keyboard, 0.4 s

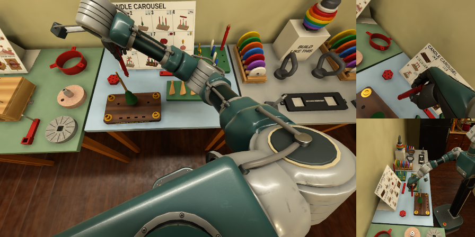R -230 386 442, -1 100 2, -29 -2 96, 11, tips 15 34 124, 21 60 125, 4 61 126, -13 55 122, -28 57 110. Base. Camera 1447, 0 91 41, 100 0 0

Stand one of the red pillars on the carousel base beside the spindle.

> a55 f71 s72 q2 x11
